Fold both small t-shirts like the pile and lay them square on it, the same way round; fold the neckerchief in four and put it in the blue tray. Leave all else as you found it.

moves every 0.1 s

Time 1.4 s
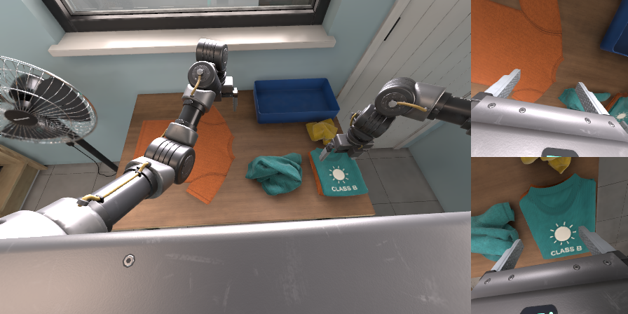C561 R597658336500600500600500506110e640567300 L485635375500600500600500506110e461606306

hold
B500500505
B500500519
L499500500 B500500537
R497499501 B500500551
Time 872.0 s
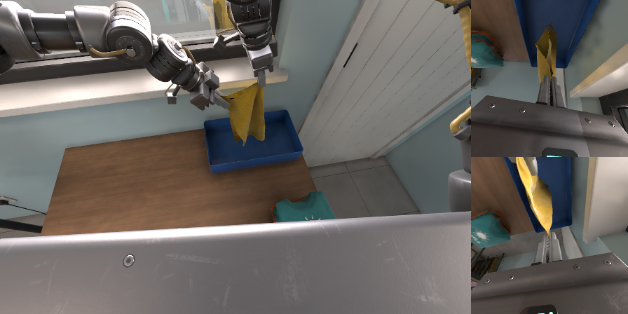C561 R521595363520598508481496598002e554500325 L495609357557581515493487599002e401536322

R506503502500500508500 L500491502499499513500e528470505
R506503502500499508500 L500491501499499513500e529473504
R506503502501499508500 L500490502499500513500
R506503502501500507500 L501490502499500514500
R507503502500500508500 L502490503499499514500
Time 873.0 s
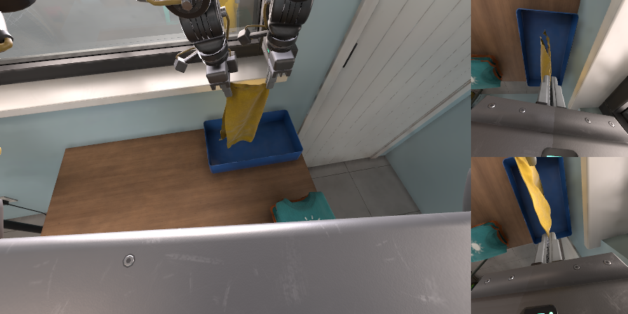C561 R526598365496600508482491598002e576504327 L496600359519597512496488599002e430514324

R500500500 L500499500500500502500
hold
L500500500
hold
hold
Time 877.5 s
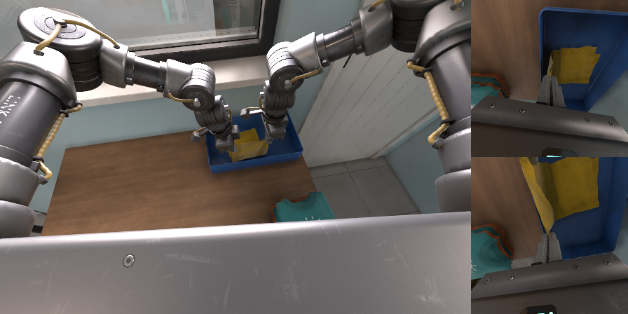C561 R531642345503600501481500598002e576535337 L501647340527596505498495600002e429550330

R500500500
hold
hold
hold
R500500501 L500500500
R500500502499500500500 L500500501
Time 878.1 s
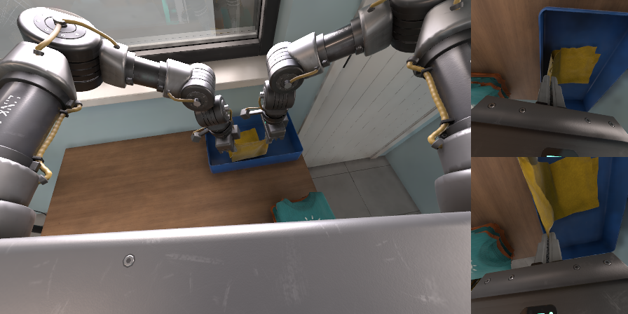C561 R531642345503600501481500598002e576535337 L501647340527596505498495600002e429550330

R499501504 L499501504499500500500
R498502507498499500500 L498503506498499500500
R497504510498499501500 L498504509497499500500
R497505513497499501500e494503501 L498505511497499500500
R497505515497499501500 L498505512497499500500
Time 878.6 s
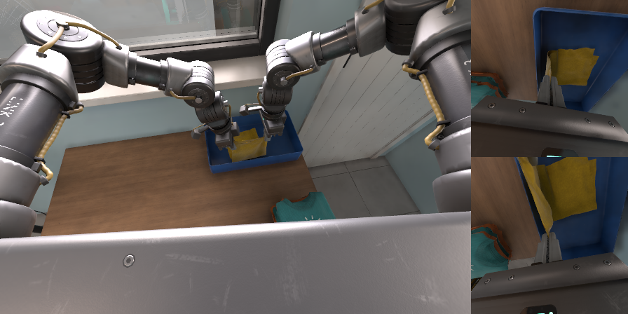C561 R530644349502600497480503598002e575536337 L500648343527596502497499600002e429551330

R496506516497498501500 L497506513497498500500
R496506517497498501500e492512501 L497506514497498501500
R496506517497498501500e494515502 L497506514497498501500e509501502
R497506517498498501500e493515501 L497506514497498501500
R497507517498498501500 L497506515498498501500
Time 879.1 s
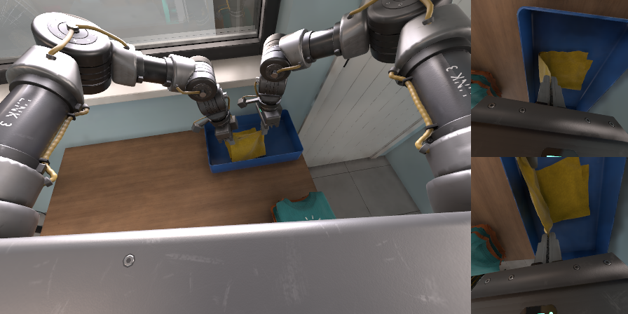C561 R528646357501600492477508597002e571541338 L499651349526597498494503600002e432552330

R497508516499498501500 L498508513498498502500
R496508516499497501500 L497508513499497502500
R497509516501497502500 L497509512499497502500
R497510515502497502500e497516500 L497509511500497502500
R497512514503497502500 L498509511501498502500
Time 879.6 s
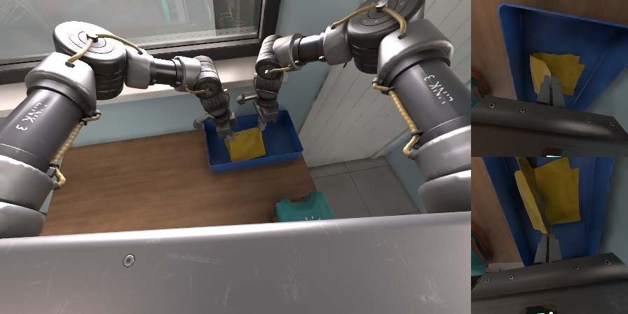C561 R526651366499600491472508596002e567547338 L497656357523597497489506599002e437555330

R498512514504498502500 L498510511502498502500
R497513514504498503500 L498511511501497502500
R497513513504497503500 L498511510501497502500
R498514511504497502500 L498510509502497503500
R498514511504497502500 L499511508503498503500
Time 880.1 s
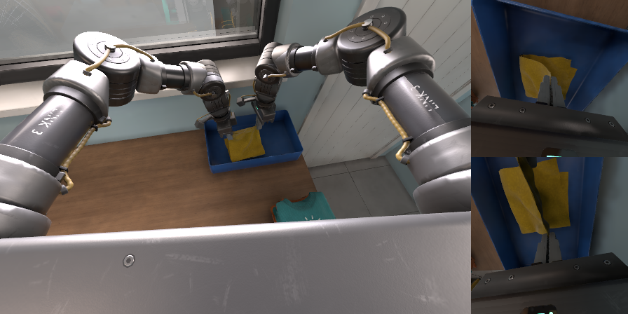C561 R525658373495600497467501595002e565554338 L496661362519598500484503599002e442559329

R498515510504497502500 L499512507503497503500
R498517509504497502500e502519497 L499513507503497502500
R498517508505498502500 L499512507503497502500
R499517507504498502500 L499512506503498502500
R500515505504498502500 L499512504502498502500
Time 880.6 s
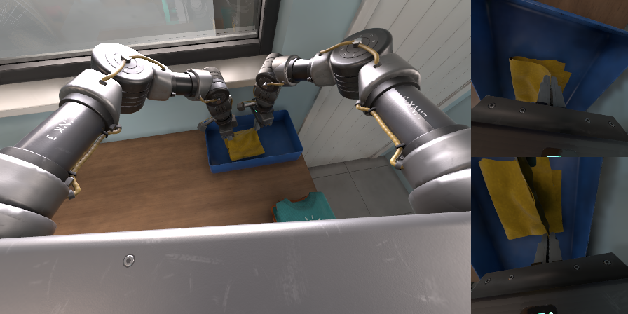C561 R524666377492600503463494593002e565562337 L495667365515599505480498598002e446564328

R500514504504498502500 L499511503502498501500
R500512502503498501500 L500509502501498501500
R499509502502499501500 L500508502
R499506502502499501500 L500505501
R500504501 L499503501
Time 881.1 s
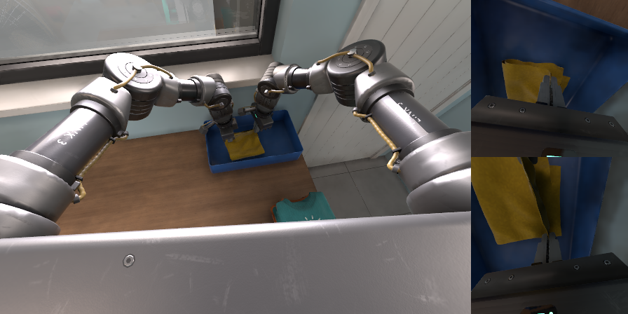C561 R524672379489599508461489591002e566566336 L495672367513599507477496597002e448567327

L500501500
hold
hold
hold
R499500500500500500510 L500500500500499501510
R499500500500500500516 L499500500501499501528
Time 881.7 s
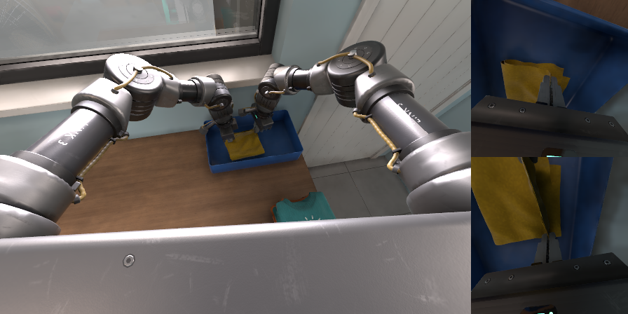C561 R524672379489599508461488591002e566566336 L495672367513599507477496597002e449568327

R499499501 L499500503
R499499503501500500517 L499499506502500501536
R499499505502500500500 L499499509503500501500
R499498505502500500500 L498499511505500501500
R499496505503500501500 L497497512505500501500
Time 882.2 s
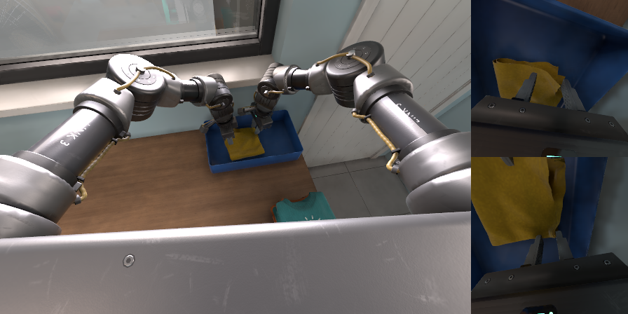C561 R523672380489599510461487591026e565566336 L494672370511599512477491597050e450568327

R499494505 L498495510505500501500
R500491504 L498492507
R500487502 L499489504502500500500
R501483500 L499483502
R502479498 L499480500
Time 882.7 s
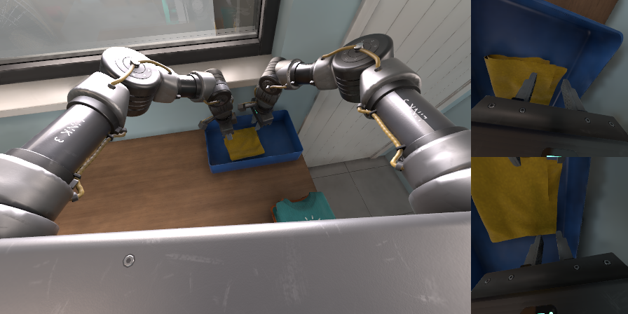C561 R523666382488599512461484591026e567562337 L494667373510598517477486596050e448564328

R504476493499501499500 L498475496500501500500
R506473488498503498500 L499472490499502499500
R508472480496504497500e513474501 L500470482498504497500
R509472473494506497500e512473502 L501471475497506496500
R510473467493506496500e513475501 L502471469496507496500
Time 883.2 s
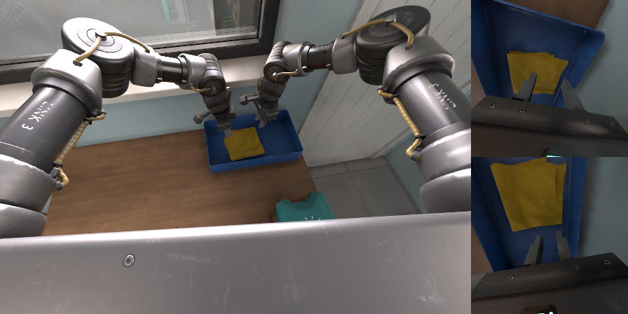C561 R526653375492599508466490593026e574551338 L494654367514598514482488598050e439553330

R511475464493506496500 L502473465496507496500
R511478464494506496500 L503477465496506496500
R511481466495507496500 L504481467496506495500
R508485472497506496500 L503486472497506496500
R506490479499505496500 L502490479498505497500
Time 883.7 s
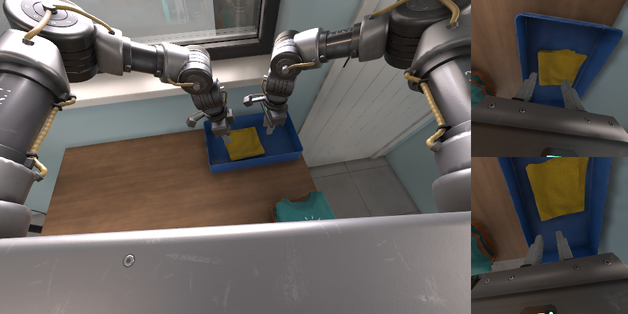C561 R532642358499600501476499597026e581542337 L495642351523597507492494600050e428544330

R503494486 L501494486499504498500
R502497491499502499500 L501497491
L501499496500501499500
R500500498
R500500499 L500500500
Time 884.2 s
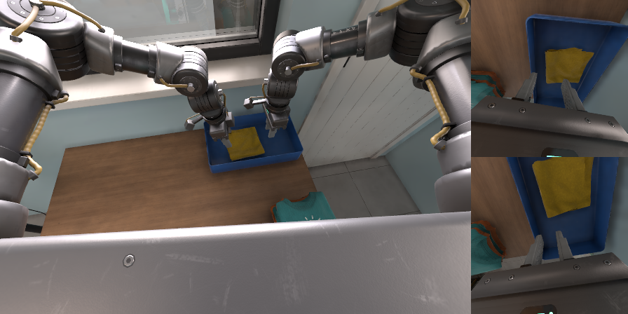C561 R533641354501600500479500598026e582541337 L496641347525597506496495600050e426544329

hold
hold
R501497498500500500503 L499497497500500500503
R502494495500501500511 L497494493500500501506
R505488490 L494488487499501502500
R507483485500501500510 L491484482499502503506
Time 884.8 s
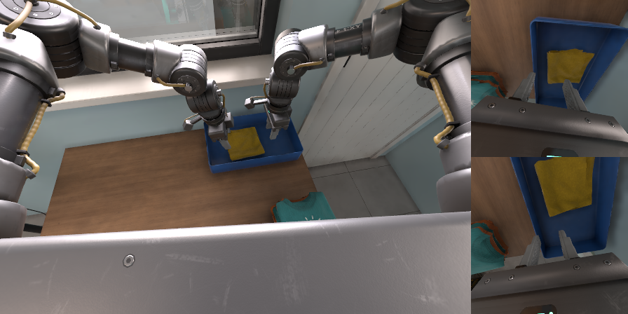C561 R534638351501600500480500598037e584540336 L494638344524597505496496600056e425541329

R509479481501501501500 L488481478499502503500
R510479478500501501508e517483494 L486481475499501504505
R511480477 L486482474499501504500
R512481477499501500508 L485483473499500504506
R514482477 L484484473499500503500e492482496
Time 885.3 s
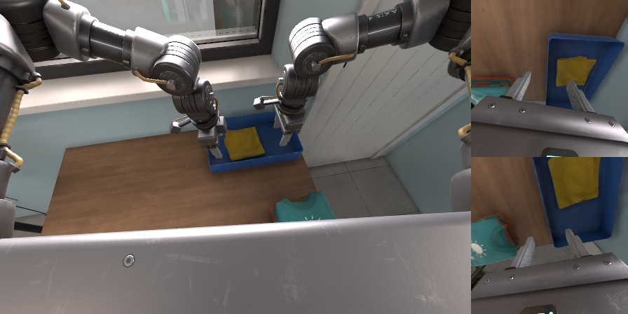C561 R539628341500600500482500598063e593532334 L488629332518598504498496600072e421533328

R514482477500500500509 L484484473499500503506e494480495
R515483476 L483485472499500504500
R516484475500500500508 L483485471499500504505
R517484475 L482486471499500503500
R517486476499500499507 L482488472499500503505
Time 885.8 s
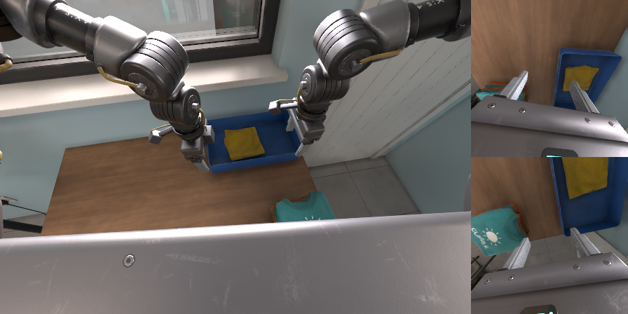C561 R547620329500600501482499598080e602526329 L479621318513599503498497600083e417523325

R516488477 L482489474499500503500
R514489479499500500503 L484491476499500503500
R511492484e510491492 L488494482
R508496489 L492496488499500502500
hold
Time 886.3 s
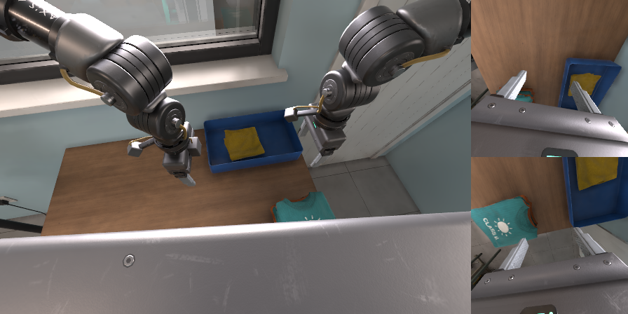C561 R553615320500600500482500598090e608521325 L472618307509600502498498600088e416519324

R501500499 L499500499
hold
hold
hold
hold
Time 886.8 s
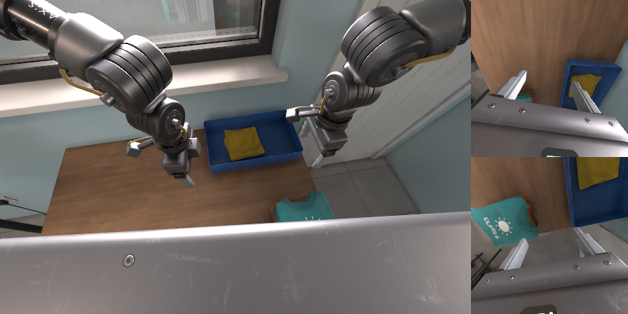C561 R554615320500600500482500598090e609521325 L472618307508600502498499600088e416518323

hold
hold
hold
hold
hold
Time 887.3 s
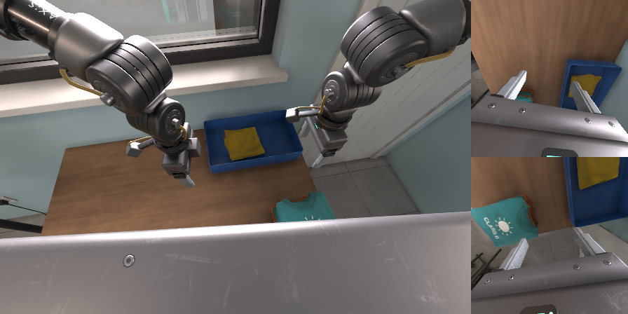C561 R554615320500600500482500598090e609521325 L472618307508600502498499600088e416518323

hold
hold
hold
hold
hold
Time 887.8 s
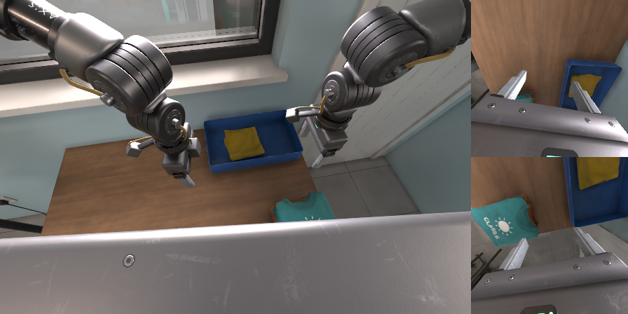C561 R554615320500600500482500598090e609521325 L472618307508600502498499600088e416518323

done
